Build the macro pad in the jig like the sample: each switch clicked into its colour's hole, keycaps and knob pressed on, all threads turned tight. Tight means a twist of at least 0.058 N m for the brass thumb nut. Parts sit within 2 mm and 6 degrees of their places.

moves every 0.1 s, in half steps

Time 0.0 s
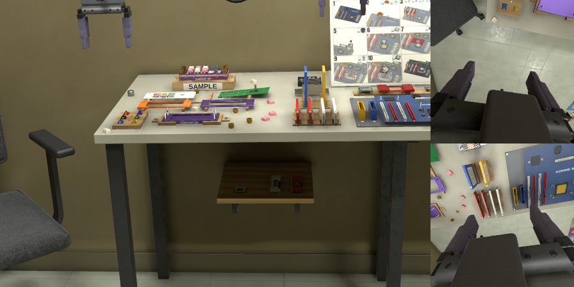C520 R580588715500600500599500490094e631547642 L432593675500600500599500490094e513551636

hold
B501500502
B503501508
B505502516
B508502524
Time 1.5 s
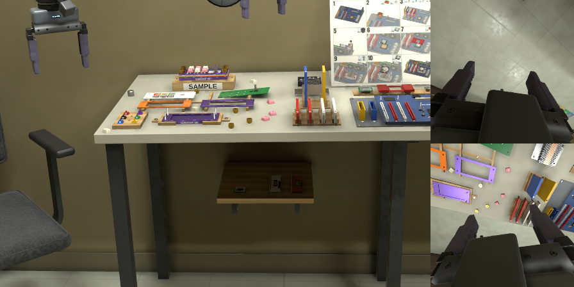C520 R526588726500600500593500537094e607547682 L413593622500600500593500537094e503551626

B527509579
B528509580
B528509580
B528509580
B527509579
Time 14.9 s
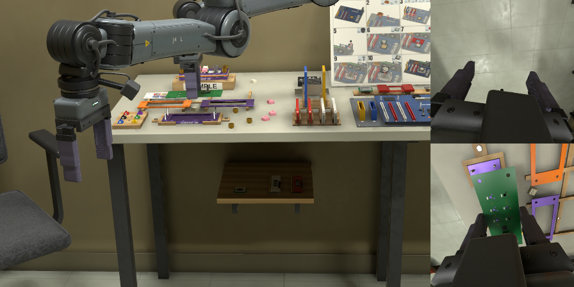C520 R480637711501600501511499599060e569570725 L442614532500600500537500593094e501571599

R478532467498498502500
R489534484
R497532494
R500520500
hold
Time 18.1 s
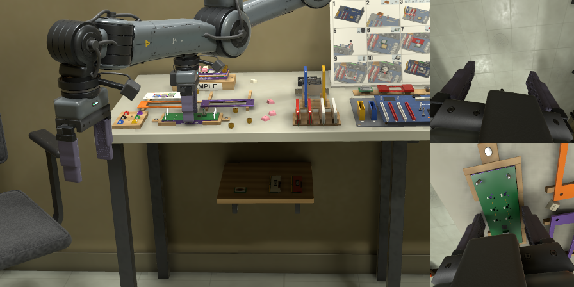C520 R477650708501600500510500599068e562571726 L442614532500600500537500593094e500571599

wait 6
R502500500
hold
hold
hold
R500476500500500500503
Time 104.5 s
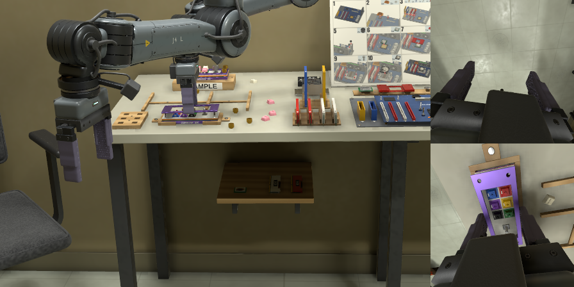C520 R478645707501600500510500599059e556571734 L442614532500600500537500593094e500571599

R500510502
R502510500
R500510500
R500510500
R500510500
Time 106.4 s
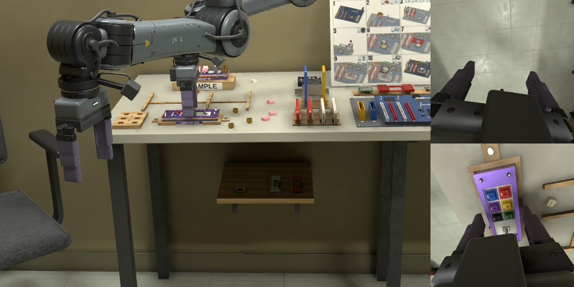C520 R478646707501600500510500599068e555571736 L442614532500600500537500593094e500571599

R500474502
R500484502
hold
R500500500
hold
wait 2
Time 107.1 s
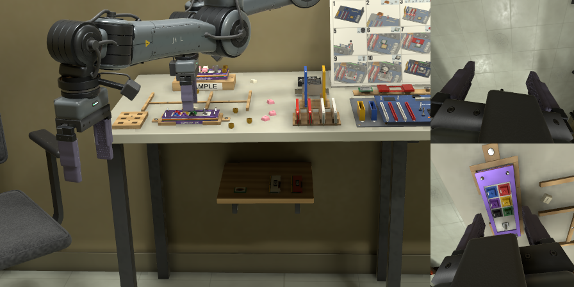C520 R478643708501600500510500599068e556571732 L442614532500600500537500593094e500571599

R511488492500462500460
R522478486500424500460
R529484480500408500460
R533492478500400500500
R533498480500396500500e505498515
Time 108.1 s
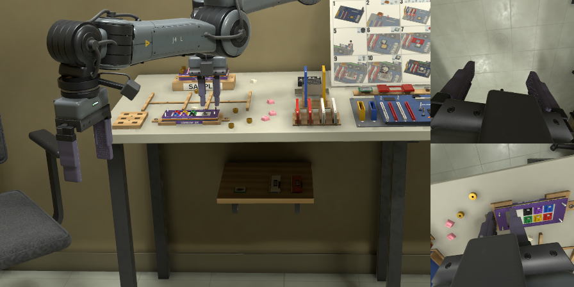C520 R491640698500600501400500509026e559570739 L442614531500600500537500593094e500571599

R533502480498398498500e502496520
R530500476498398498500e496494521
R533502478500398500500e494494523
R534504477500402500500e481494532
R531508480500426500500e470492536
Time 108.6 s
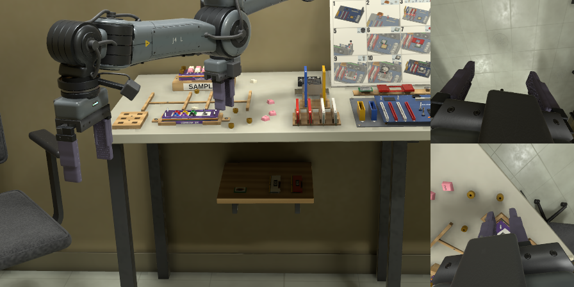C520 R502640691500600500445500416026e557569746 L442614532500600500537500593094e500571599

R522510486500452500500
R513508494500476498500
hold
R500500498498500500500
hold
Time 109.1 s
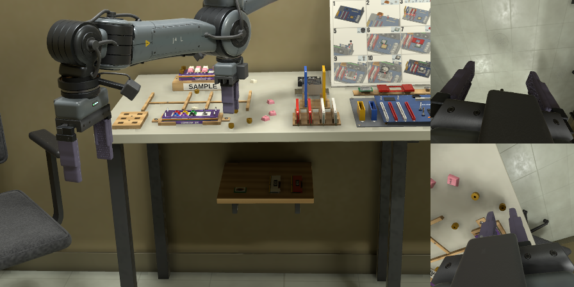C520 R505642689500600500466500406026e553567750 L442614531500600500537500593094e500571599

R498500502500500500500
hold
hold
R500514500
R500526498
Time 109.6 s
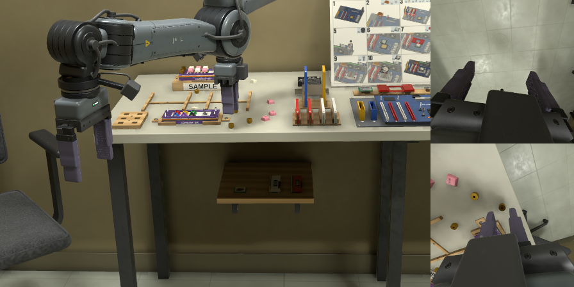C520 R505643689500600500466500406026e552567751 L442614532500600500537500593094e500571599

R500528500
R500524500
R500522500
R500520500
R500518500
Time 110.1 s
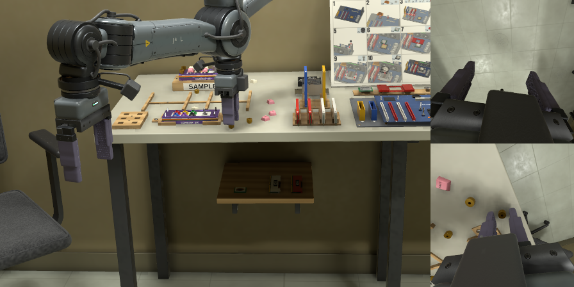C520 R504649689500600500466500406026e548566755 L442614532500600500537500593094e500571599

R500514500
R500508500
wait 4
R500500500500500500481
hold
hold
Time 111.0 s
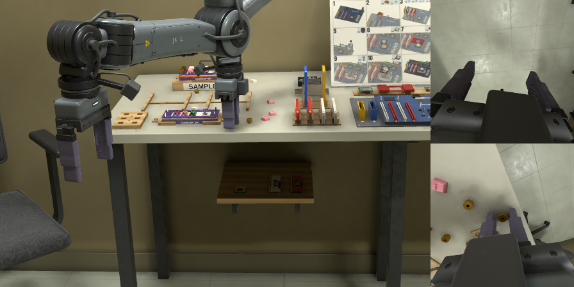C520 R504652689500600500466500406026e546565756 L442614532500600500537500593094e500571599

hold
hold
hold
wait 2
R500496500
R500490500
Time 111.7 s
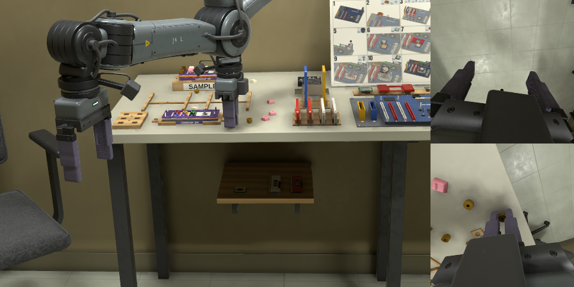C520 R504652689500600500466500406013e547565756 L442614532500600500537500593094e500571599

R500486500
R498482500500498500500
R494466501500490500500
R483452509500482500500
R458460524500470500500
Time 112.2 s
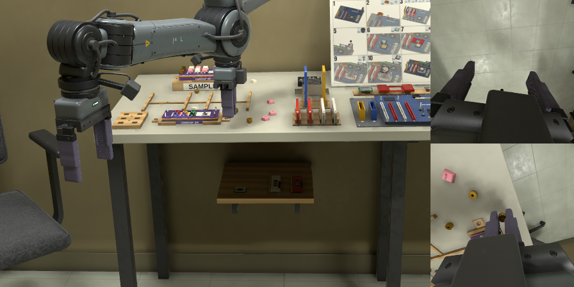C520 R503643690500600499473499404013e549566753 L442614532500600500537500593094e500571599

R432476539502462500500
R415488548502456500500
R415498548500452500500e432482519
R417500548500452500500e437478522
R421500545500454500500e439476521
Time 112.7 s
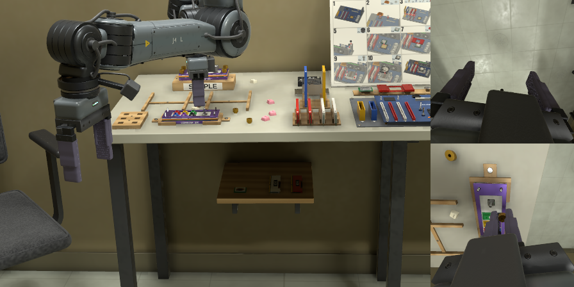C520 R482640703500600500515500401013e533563756 L442614532500600500537500593094e500571599

R426500542500460500500e446476518
R436500538500468500500
R445502532500474500500
R454504527500478500500
R467510518500486500500
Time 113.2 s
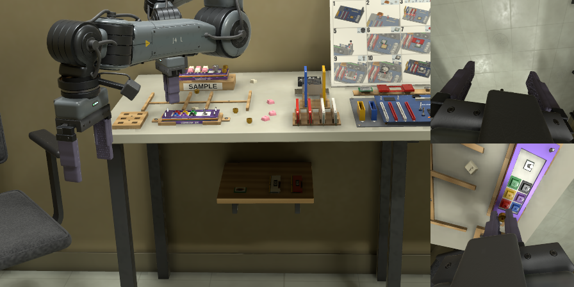C520 R466641712500600500543500409013e520557760 L442614532500600500537500593094e500571599

R478514512500492502500
R491510506
hold
hold
hold
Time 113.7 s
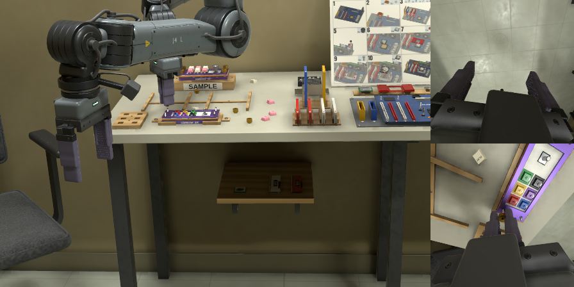C520 R462643715500600500548501412013e519556760 L442614532500600500537500593094e500571599

R500504500
R500506500
R502504498
R502504498
R500506500
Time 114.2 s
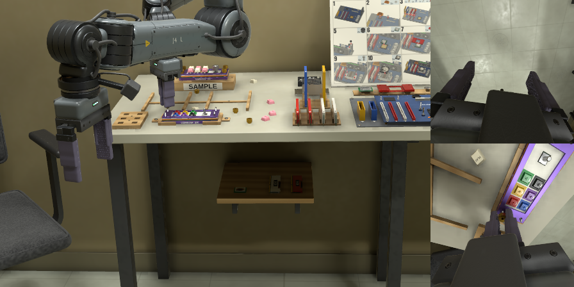C520 R462644714500600500547501412013e519556760 L442614532500600500537500593094e500571599

R500506500
R500506500
R500508500
R500508500
R500506500
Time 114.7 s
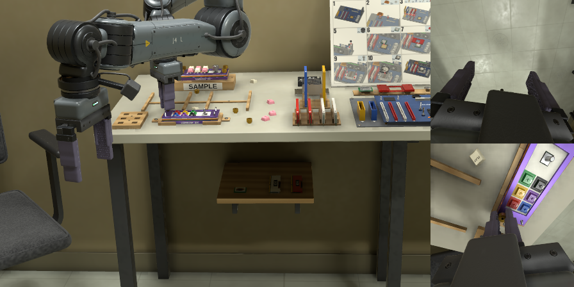C520 R462646715500600500548500412013e519557759 L442614532500600500537500593094e500571599

hold
hold
R500504500500526500500
R500504500500554500500
R500504500500578500500
R500504500500594500500e533526470
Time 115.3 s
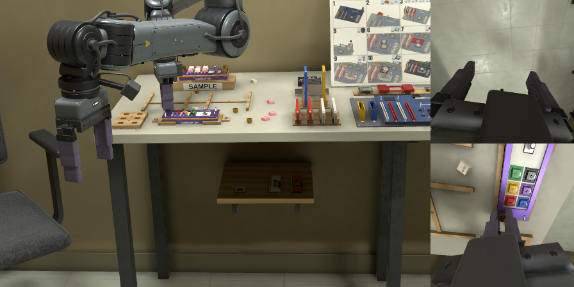C520 R462646714500600500513500401013e522559757 L442614532500600500537500593094e500571599

R498504500500602500500
R498502500500604500500
R498502500500604500500
R500502500500602500500e541526458
R500502500500602502500
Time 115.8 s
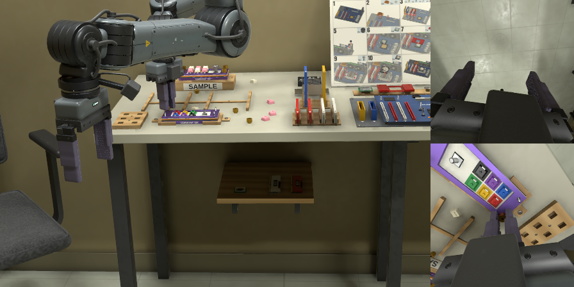C520 R462646714500600500425500434013e532566746 L442614532500600500537500593094e500571599

R500502500500604502500
R500502500500604500500
R500502500498604500500
R502502500498602500500
R502502500500602500500
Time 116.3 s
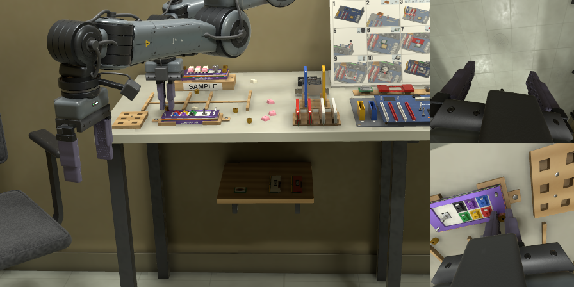C520 R462646715500600500401500516013e542571735 L442614532500600500537500593094e500571599

R502502500500604500500
R502502500500604500500
R502502500500604500500
R502502500498602500500
R502502500498602500500
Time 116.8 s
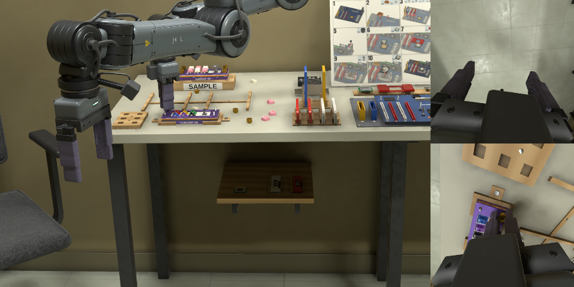C520 R462646715500600500468500595013e548572727 L442614532500600500537500593094e500571599

R502502500500602500500
R502502500500604498500
R502502498498604500500
R502502498500602500500
R502502498500602500500
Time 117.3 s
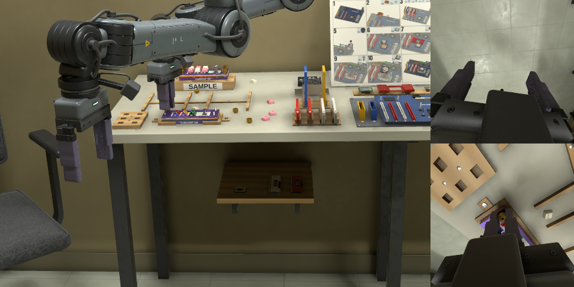C520 R462646715500600501561500579013e550572722 L442614532500600500537500593094e500571599

R502502498498604500500
R502502498498604500500
R502502498500602500500
R502502498500602500500
R502502498500604500500
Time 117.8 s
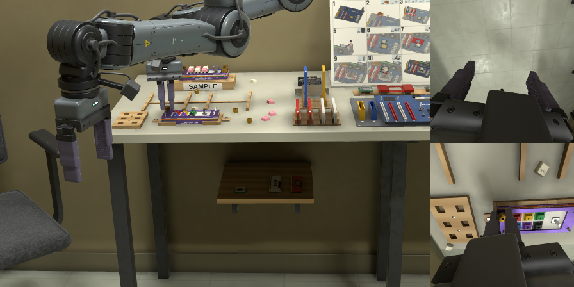C520 R462646715500600500600500494013e548572715 L442614532500600500537500593094e500571599

R502502498500604500500
R502502498500602500500
R502502498500602500500e482494467
R502502498500604500500e491496483
R502502500500602500500e496498491
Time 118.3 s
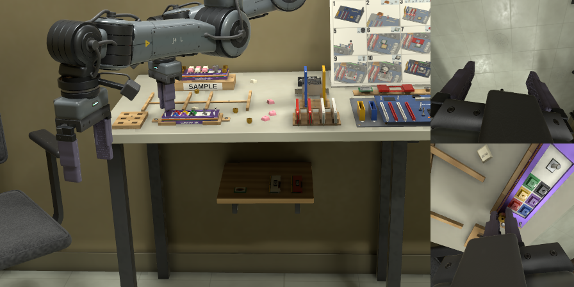C520 R462646715500600500550500413013e543570708 L442614532500600500537500593094e500571599

R500502500500590500500e497498492
R500502500500572500500e499500496
R500502500500540500500
R500502500500512500500
hold
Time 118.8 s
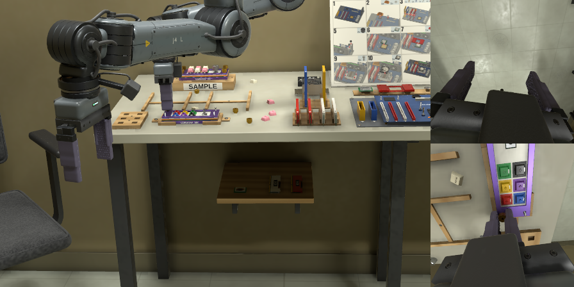C520 R462646714500600500498500400013e542570707 L442614532500600500537500593094e500571599

hold
R500502500500498500510
R500502500500490500507
R500502500500466500500
R500502500500440500500
R500500502500414500500
